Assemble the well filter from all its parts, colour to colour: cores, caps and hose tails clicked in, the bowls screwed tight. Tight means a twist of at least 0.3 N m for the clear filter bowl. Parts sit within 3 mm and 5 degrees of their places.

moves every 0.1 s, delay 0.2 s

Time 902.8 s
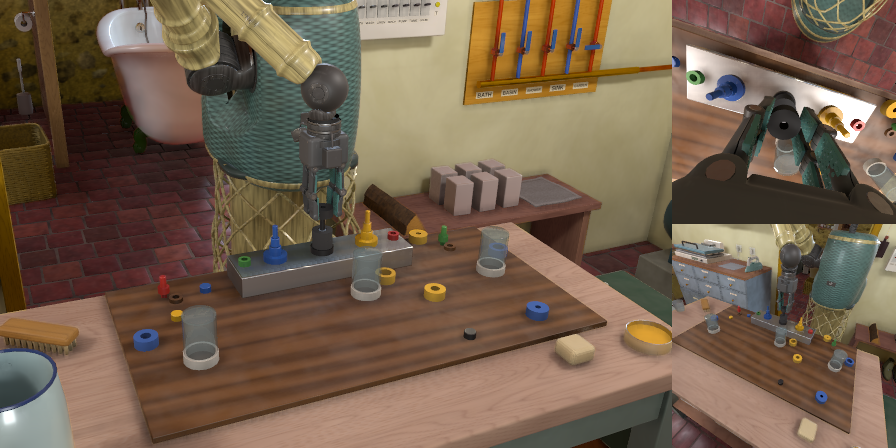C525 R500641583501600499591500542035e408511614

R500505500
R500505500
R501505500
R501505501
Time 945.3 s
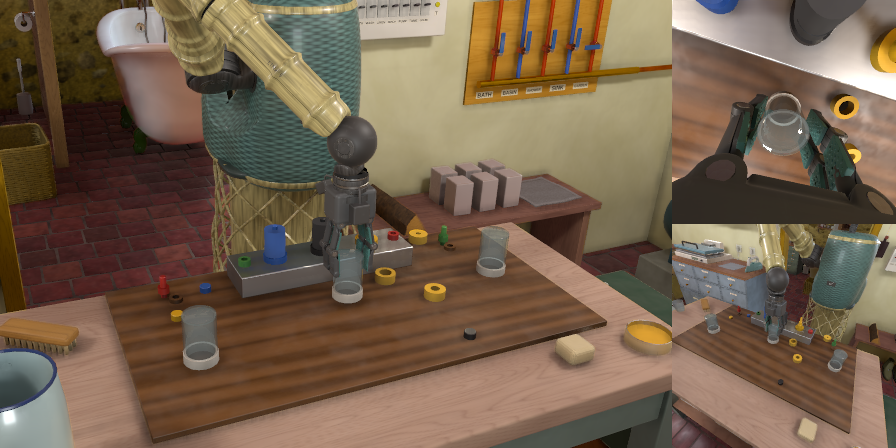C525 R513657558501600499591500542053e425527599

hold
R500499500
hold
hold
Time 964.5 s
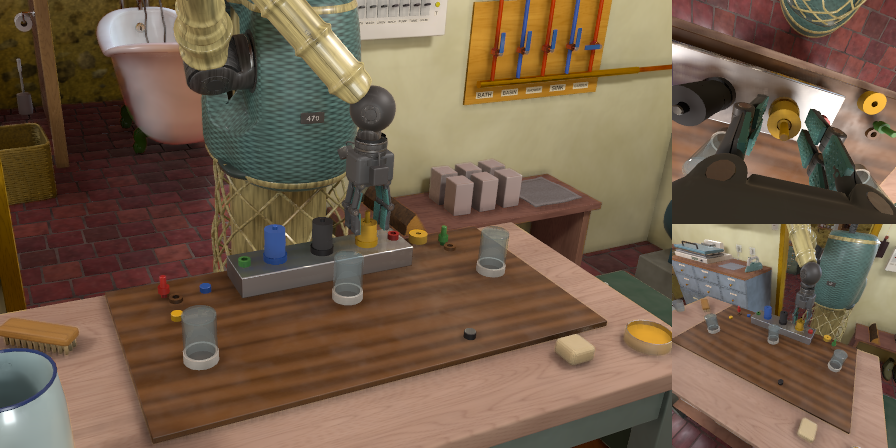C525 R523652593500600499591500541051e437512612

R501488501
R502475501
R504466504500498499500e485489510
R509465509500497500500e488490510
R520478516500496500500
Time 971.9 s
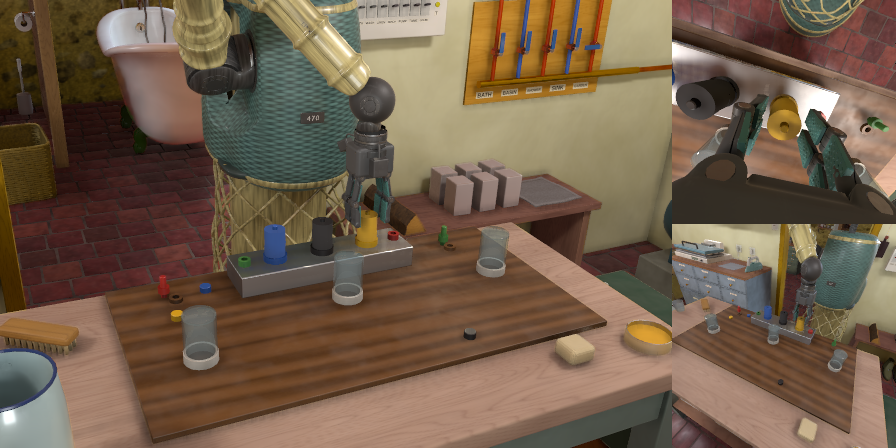C525 R523648593501600499591499541051e435510613

R499476499
R492471495
R482472489e470496506
R471481480e462502502
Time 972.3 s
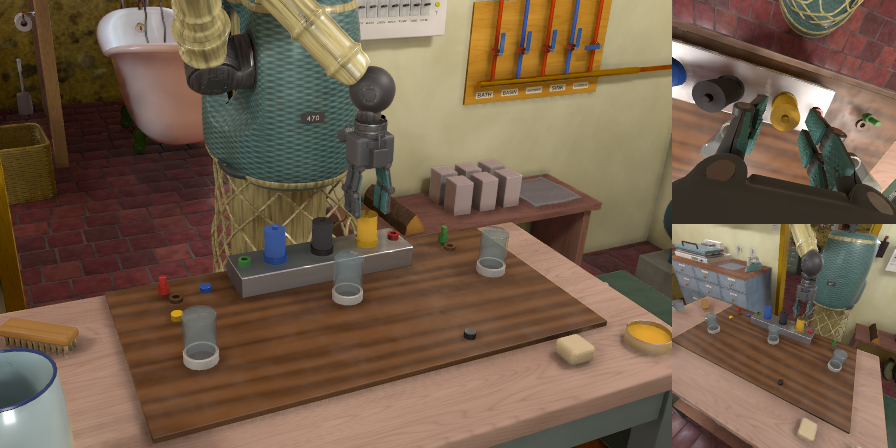C525 R520638592501600499591500541051e430507616

R461490474501500500495e460505500
R457497472e461508499
R457501471500500501497e463510499
R456504471e465511499
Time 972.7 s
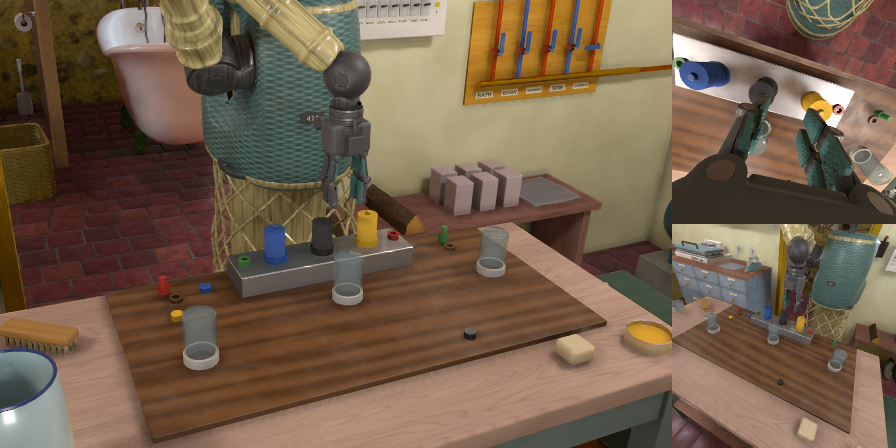C525 R506634581501600500591499541046e412509616

R456506471500500500496e467511499
R457507472e469512499
R457508472499500501497e470514499
R457510472e472515499
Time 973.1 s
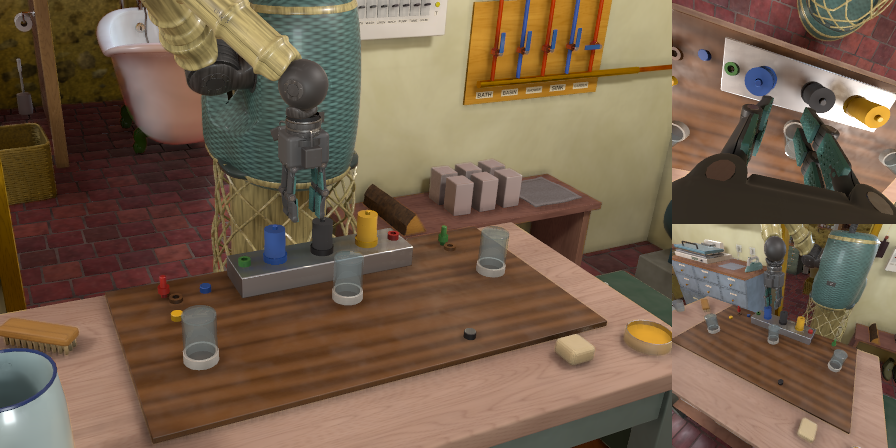C525 R487636567502600500591498541039e396514615

R458511472e474515499
R458512472e475516498
R458513473e476517498
R458515473e478517498
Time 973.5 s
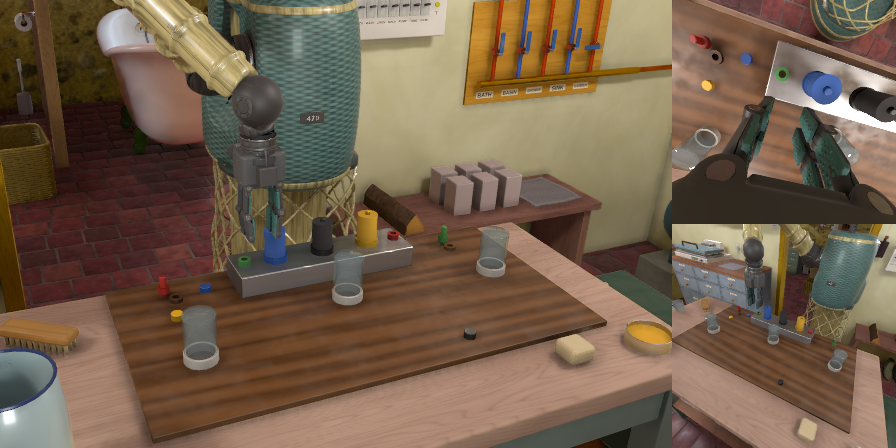C525 R466642552501600500591499541036e383522613

R460516473e480518497
R461520474e483519496
R462524475e486520494
R468528479e489521492
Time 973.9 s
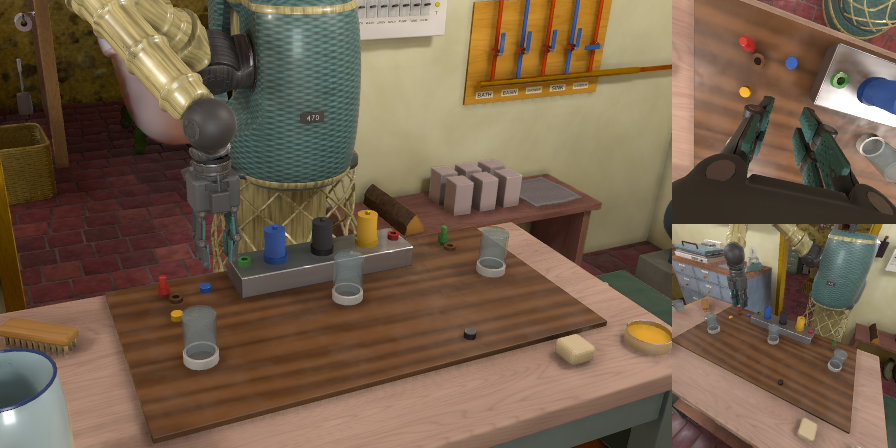C525 R448650539501600500591499541036e374530612

R475531483
R485528490
R493521496
R499511500
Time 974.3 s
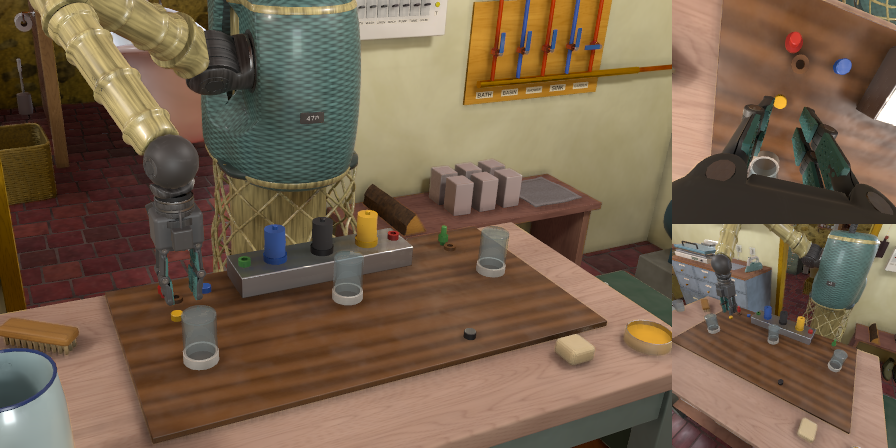C525 R439663532501600500591499541036e370539608

hold
R501499500
hold
R501501500
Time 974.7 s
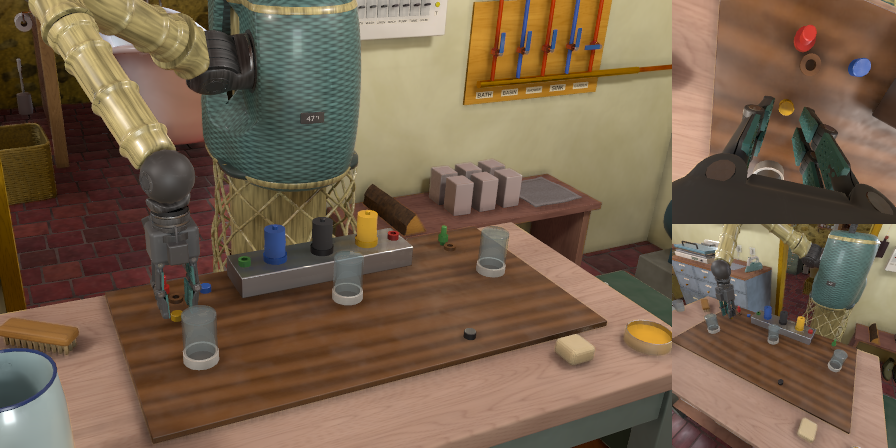C525 R438665532501600499591500541036e371540607

R501506501
R501512501
R501513500e500508495
R500510500
R500505500
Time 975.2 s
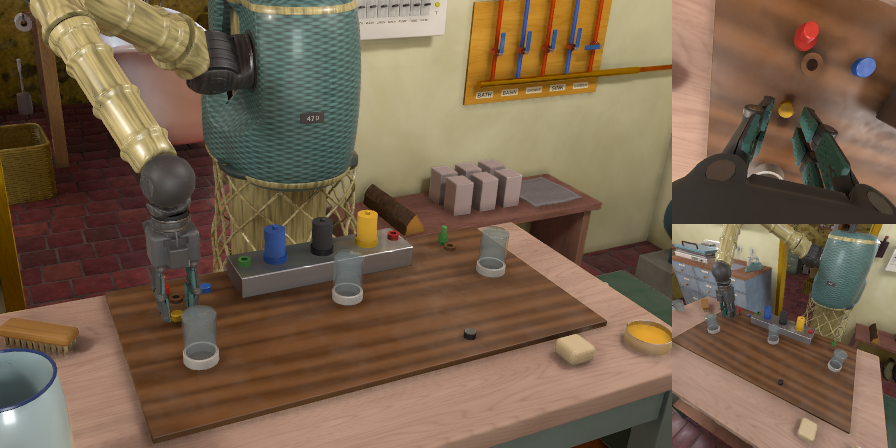C525 R439669532501600499591500541036e372542605

hold
hold
R500499501500500500473
R500500501
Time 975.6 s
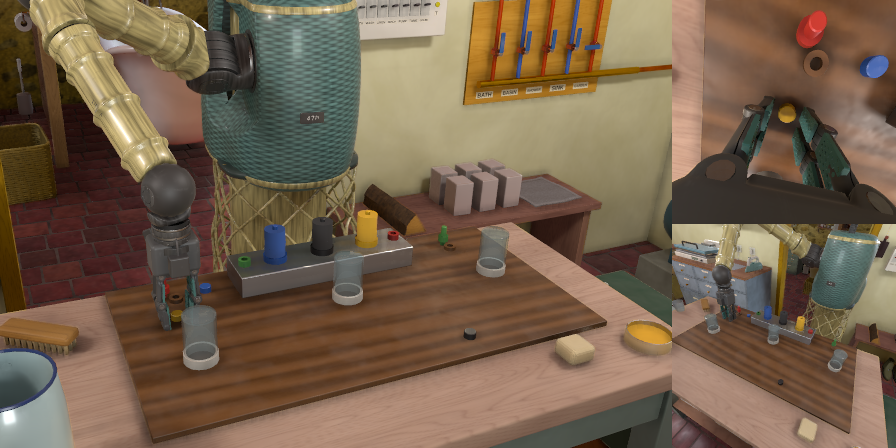C525 R439670532501600499591500541036e372543604

hold
hold
hold
hold
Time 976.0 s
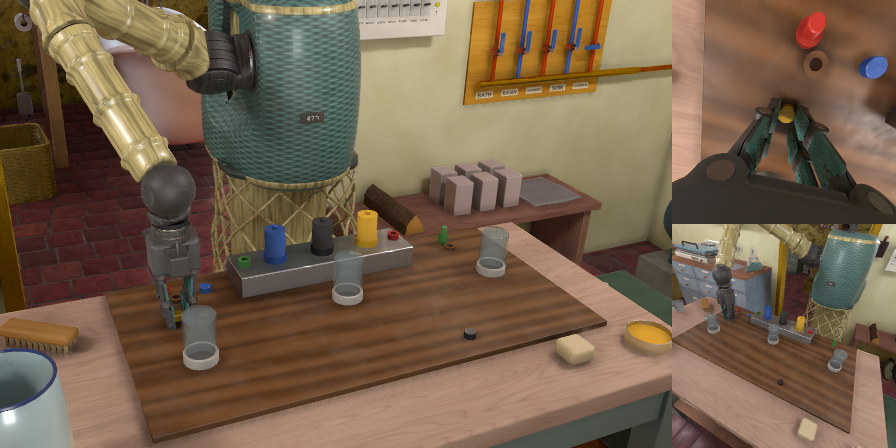C525 R439670532501600499591500541020e372543605

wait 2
R502488501
R505476503
R513466508
R522462513e503480511
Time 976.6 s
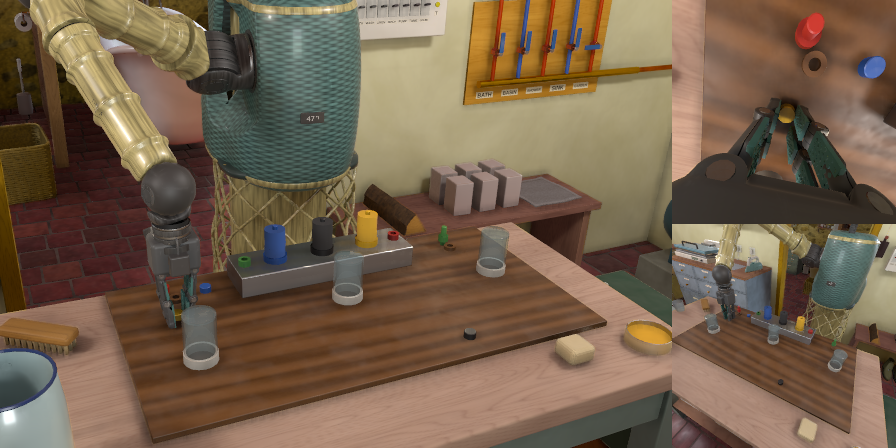C525 R439665533501600499591500541020e372540606

R530464517e507480509
R534469521e513479507
R537475523e517480506
R540478525e519482504
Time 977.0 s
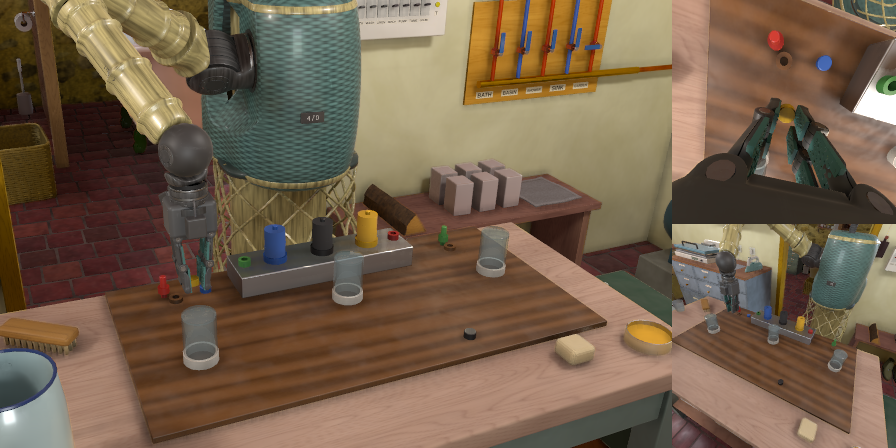C525 R449652539501600499591500541020e375530611

R541481525e521482502
R541484525e522483501
R542487526e524485501
R543488526e526486501
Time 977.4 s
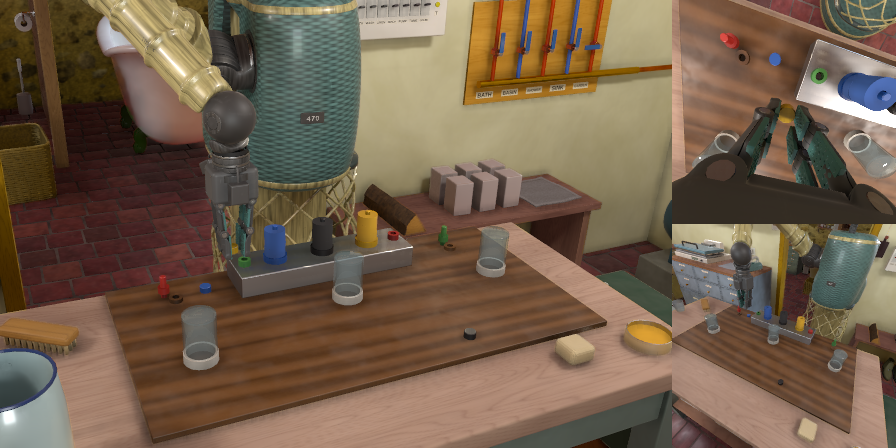C525 R466642551500600499591500541020e384522613

R543489526e527486500
R543490526e528486500
R542491527e529487501
R542492526e530488501
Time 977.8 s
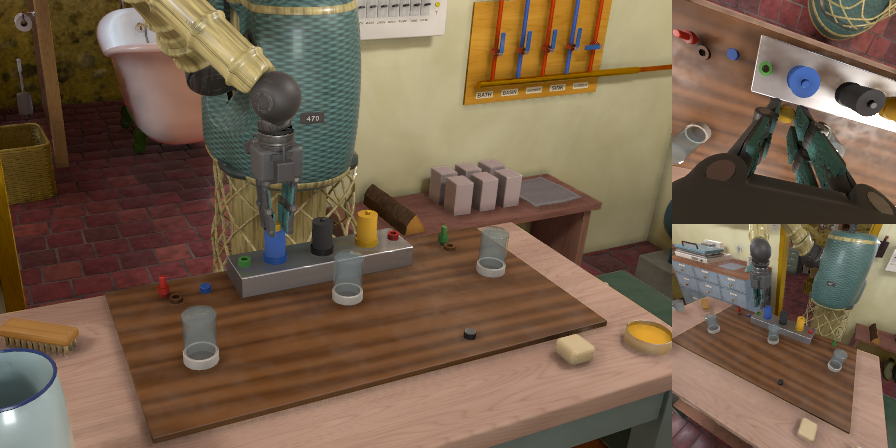C525 R487637565500600499591500541020e397515614

R543493527e532489501
R543494527e533491501
R543496526e534492501
R543498526e535493500
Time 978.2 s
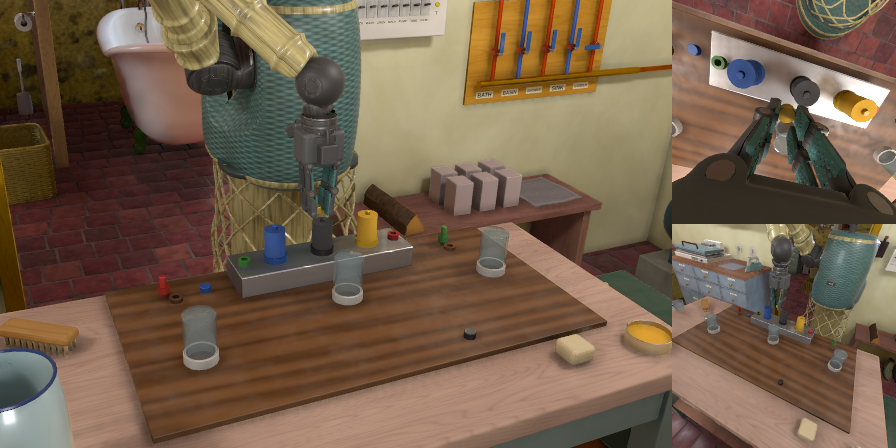C525 R503634576500600499591500541020e412509615

R539504524e534496499
R532509520e531499498
R521513512
R510515505
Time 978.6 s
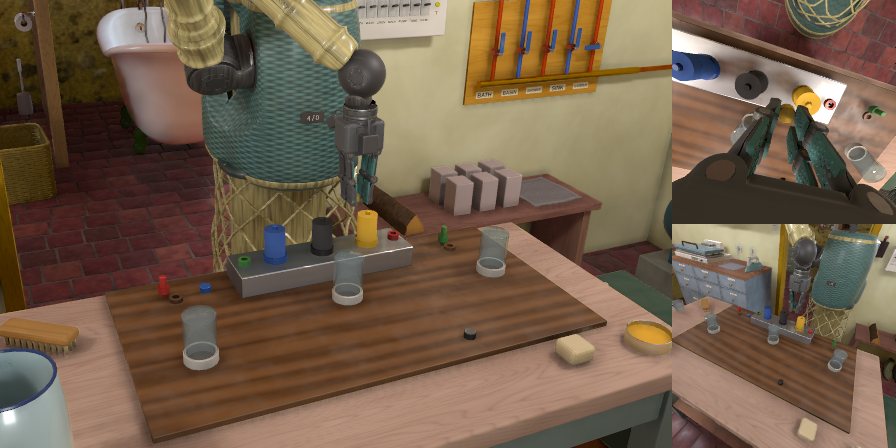C525 R520635588500600499591500541020e428507616

R502511502
hold
hold
hold
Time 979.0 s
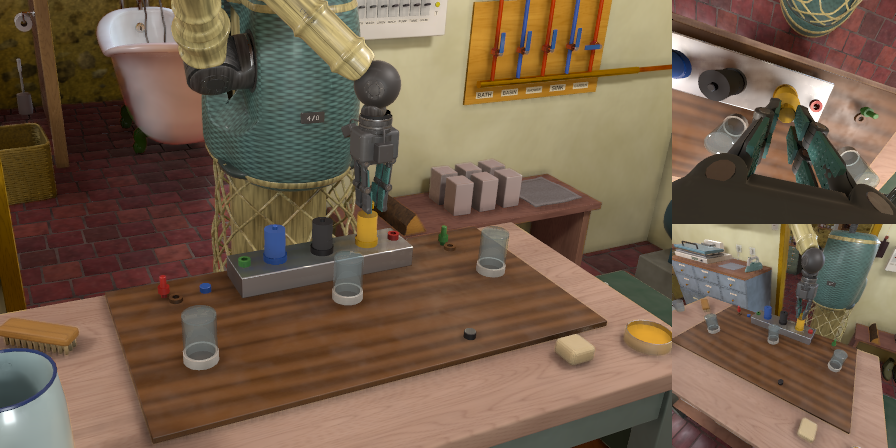C525 R524640591501600500591500541020e432508615

hold
R500501500
R500503500
R500504500
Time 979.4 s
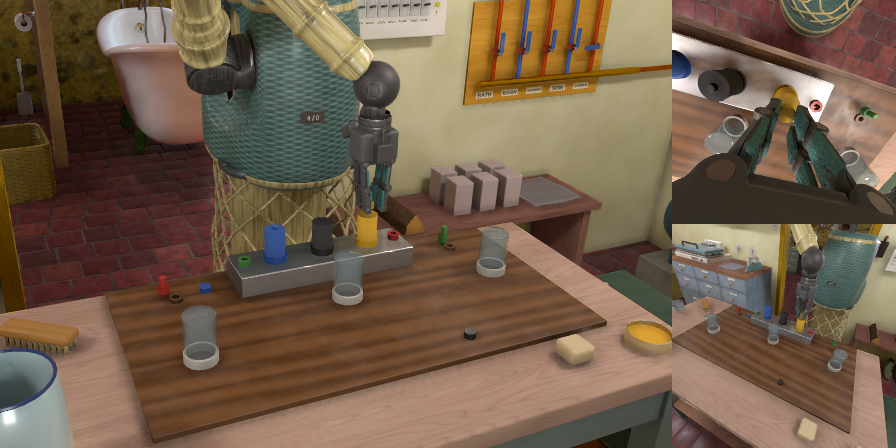C525 R524640591501600499591500541020e432508615

R500505500
R500506501
R500505501
R501503500
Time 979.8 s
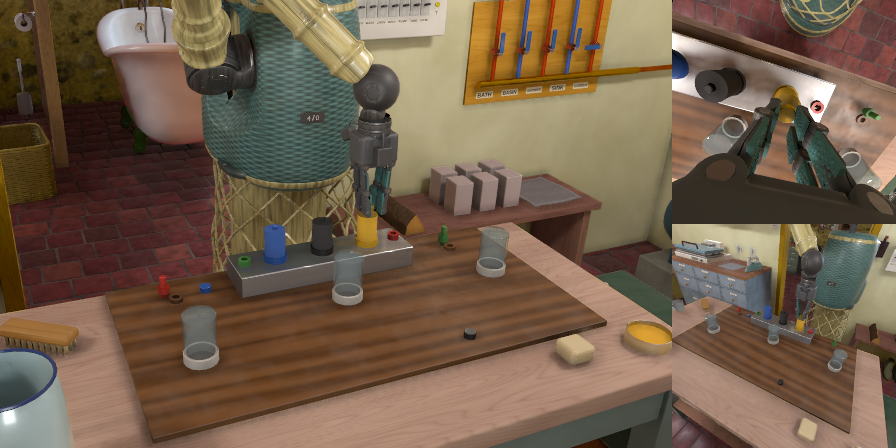C525 R524642591501600500591500541020e433509614

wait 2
R500503500
R500505500
R500507500
R500509500
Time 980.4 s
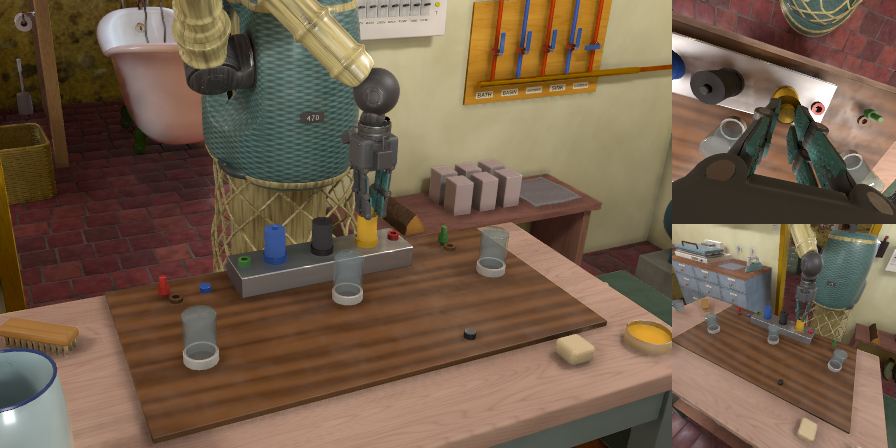C525 R524643591501600500591500541020e434509614

hold
hold
R500505500
R500502500e498502498
R500500500e497502499
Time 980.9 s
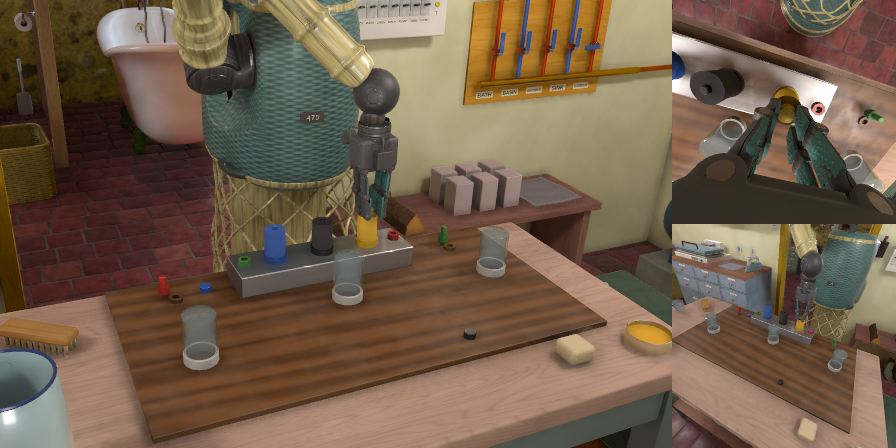C525 R524643591500600500591500541020e434509614

hold
R501499500
hold
hold
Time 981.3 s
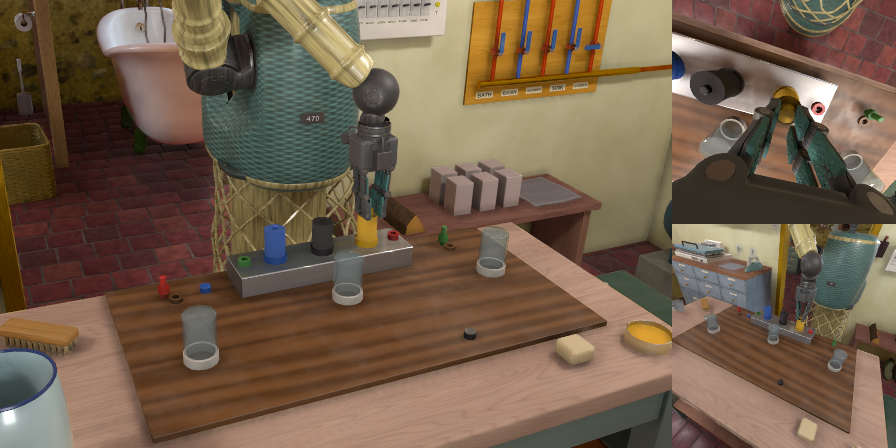C525 R524643591501600500591500541020e433510614

R500499500500500500513
hold
hold
hold
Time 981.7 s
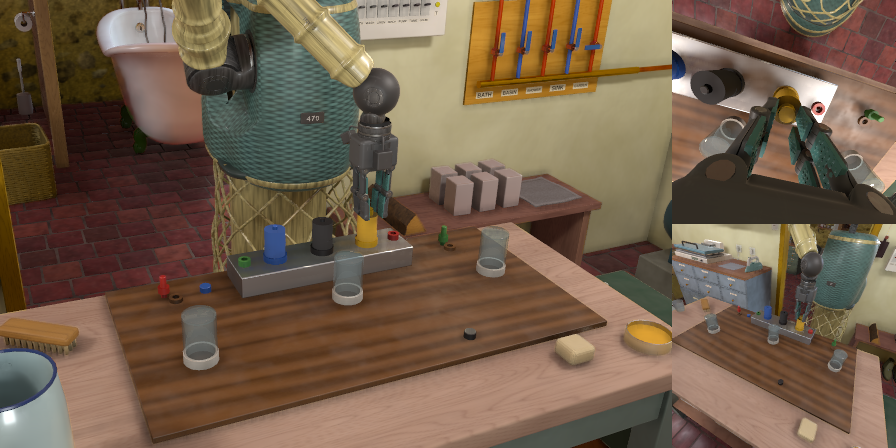C525 R524643591500600500591500541033e433510614

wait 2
R501491500
R502483499
R506484491
R511492481
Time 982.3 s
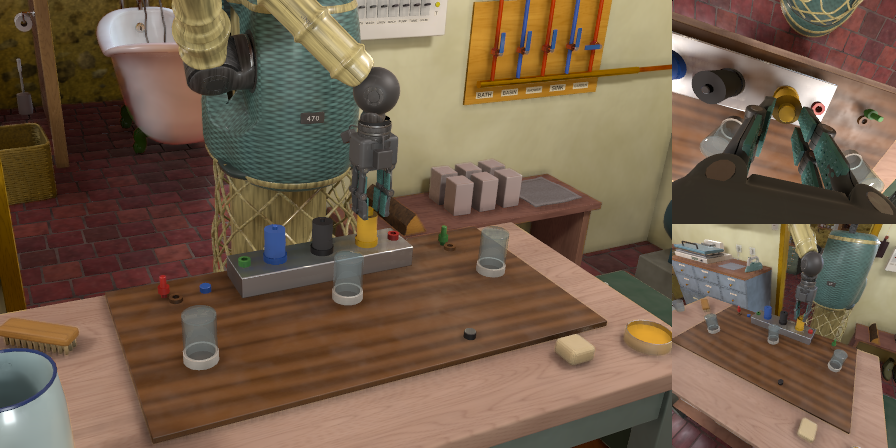C525 R524639590500600499591500541033e432508615

R517504470e511516484
R522511463e517523479
R523514460e522525479
R524515460499500500503e524525480
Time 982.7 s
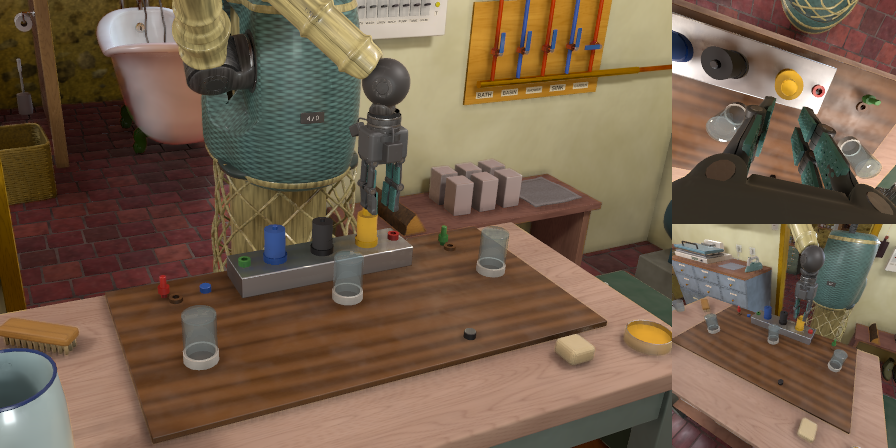C525 R531639581500600500591500541033e437514609

R524517461e525527480
R524518461
R524519460
R524518460
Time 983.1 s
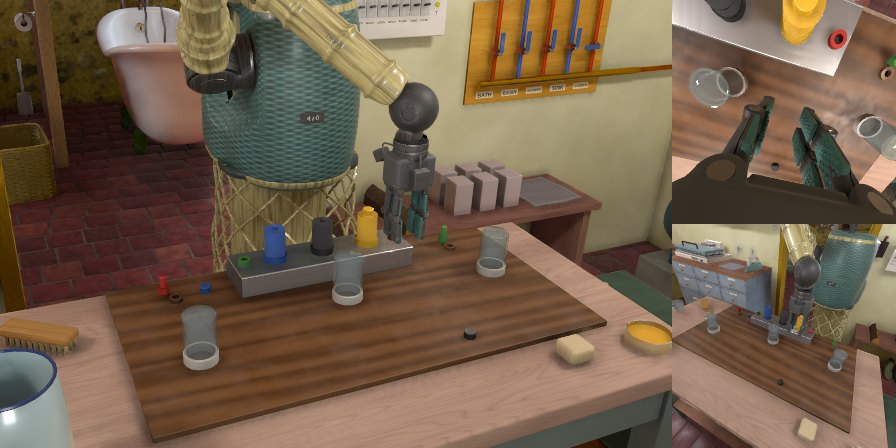C525 R543647561500600500591500541036e448527601

R524519461e523535483
R523519461
R523519461
R523518461
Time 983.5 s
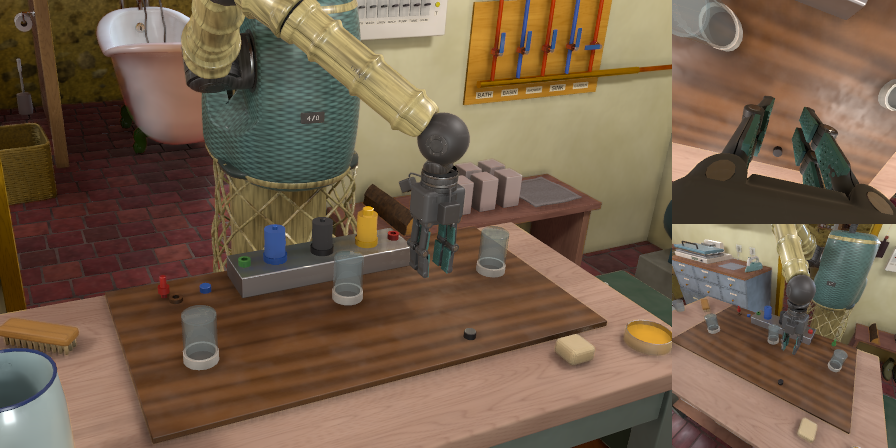C525 R553654546500600500591500541036e460542594

R522517464
R520516468e524537493
R515513475
R510509482
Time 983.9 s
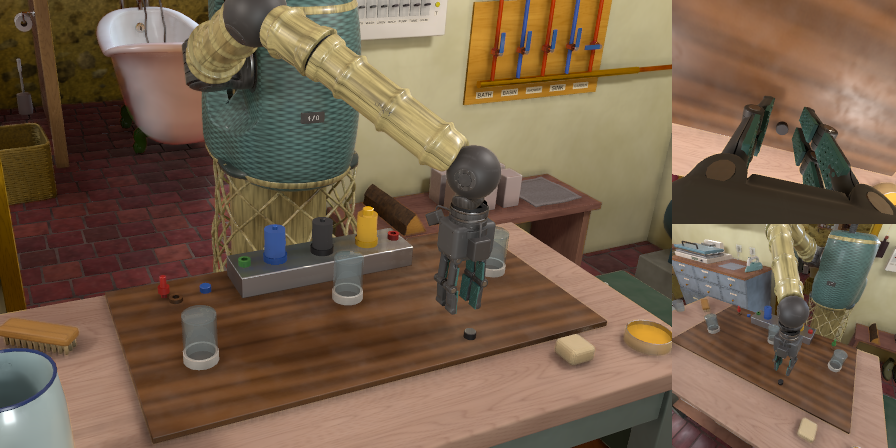C525 R565662529500600500591500541036e472559591

R506503491
hold
hold
hold
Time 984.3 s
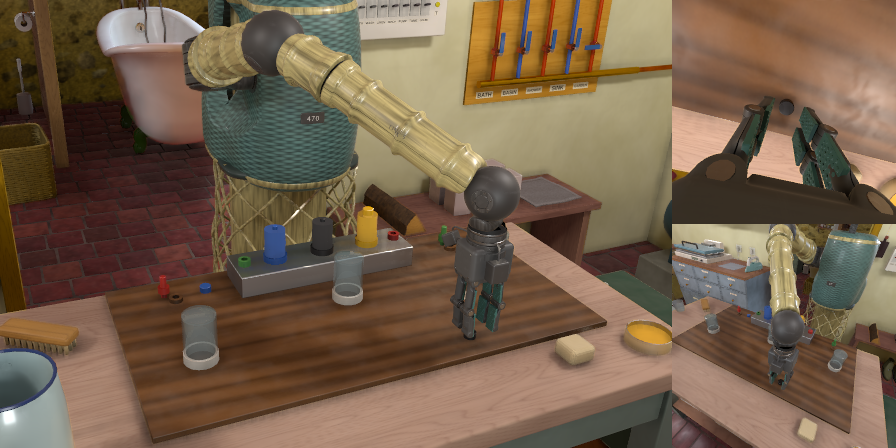C525 R568665524500600500591500541036e476565590

R500507500
R501513500
R501514500
R500510500
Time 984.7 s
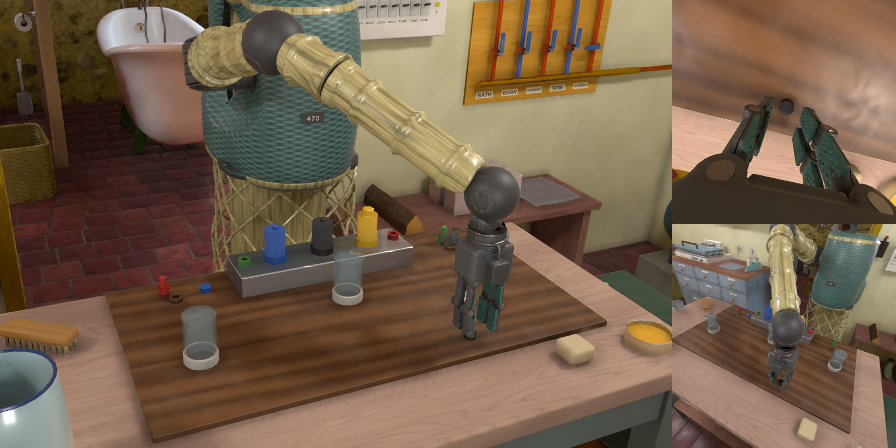C525 R568667524500600499591500541036e477566590

R499506500
hold
hold
R500499501500500500473
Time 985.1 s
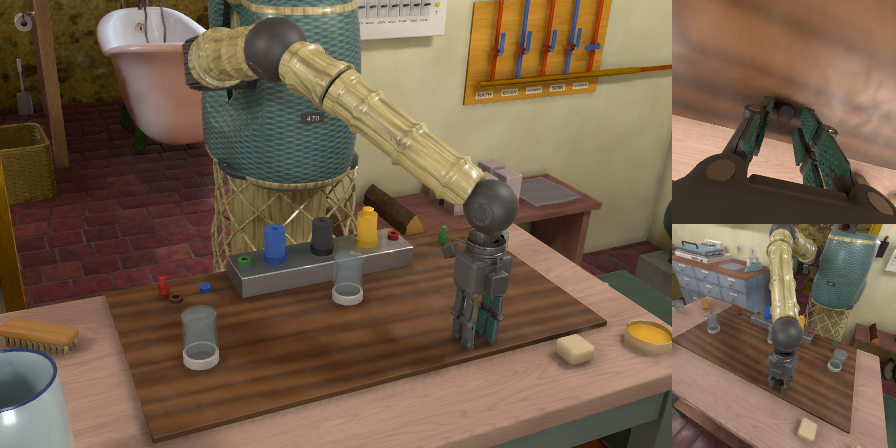C525 R568671524500600499591500541036e477568590

hold
hold
hold
hold
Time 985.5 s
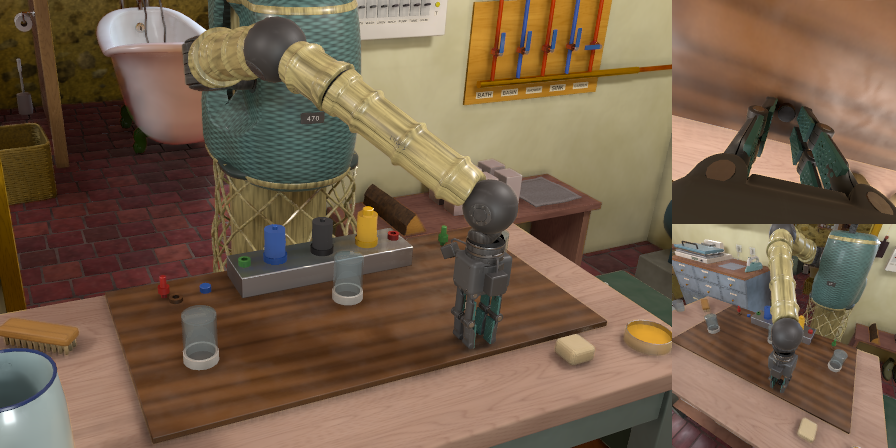C525 R568670524500600499591500541020e477568590

hold
R495492505
R489482511
R479474519e472467502
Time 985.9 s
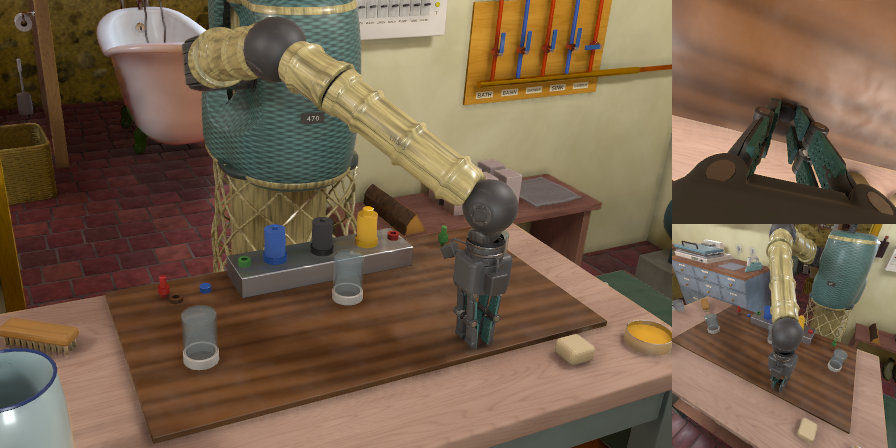C525 R567670525500600499591500541020e476566590

R472473527
R468475530
R467476532
R466477533
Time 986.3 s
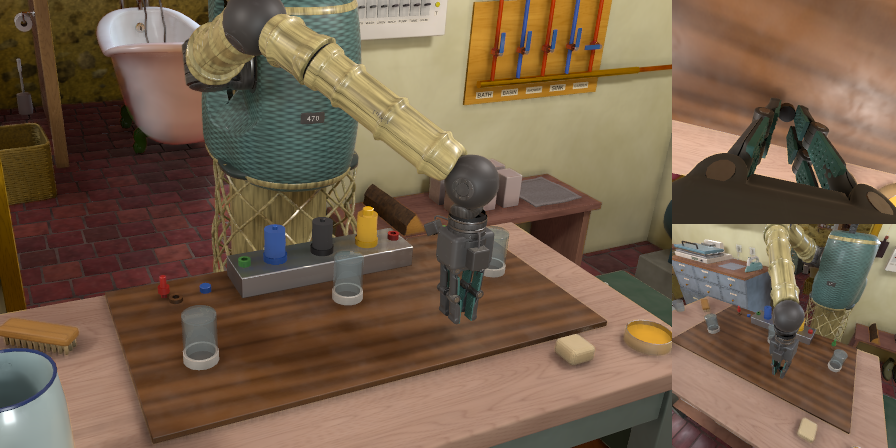C525 R555658534501600498591500541020e462548592

R466478533e462467511
R465479533
R465479532
R466479533
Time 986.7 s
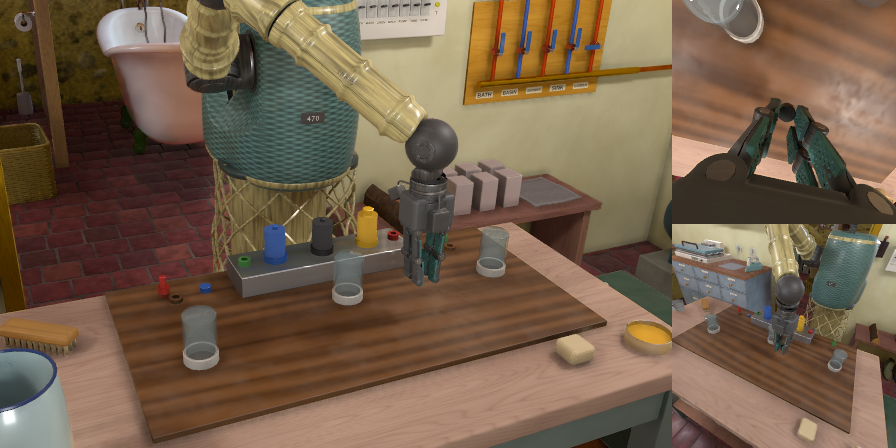C525 R539649548501600498591500541020e445532597

R466480533e463474518
R465482533
R464483533502500500500
R464484534e463480521
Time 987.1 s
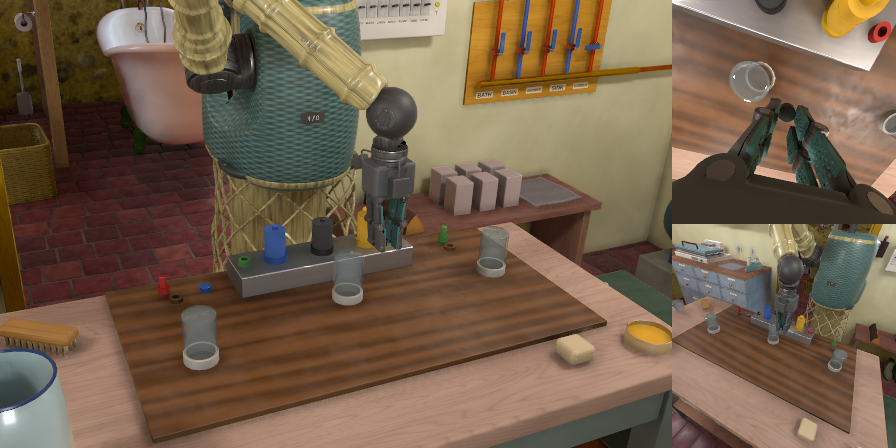C525 R523640562501600498591500541020e429519605

R465487534e464482521
R468494531e470486518
R473501526e476491514
R483509516e488497505
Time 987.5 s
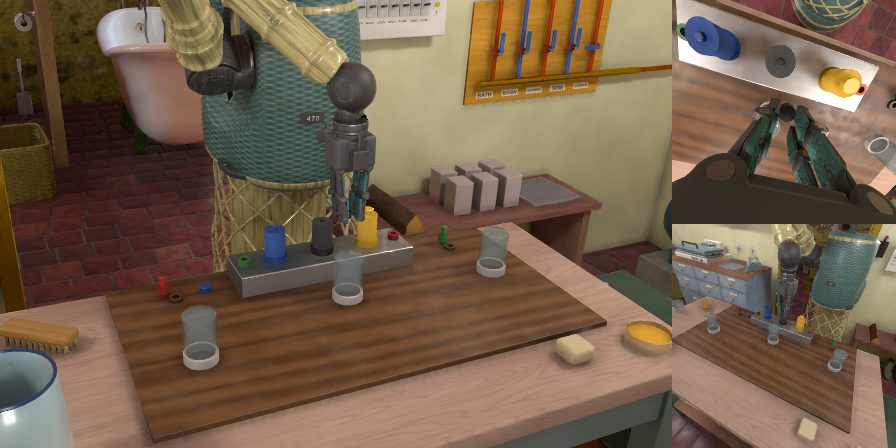C525 R507635576501600499591499541020e413511613

R492514507e498502498
R498511503
R500504501
hold
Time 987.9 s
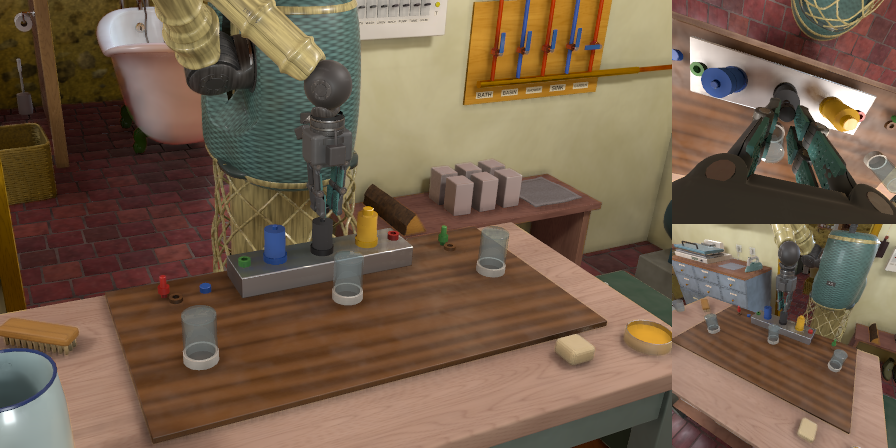C525 R502640580501600500591499541020e410511614

hold
hold
R500502500
R500503500
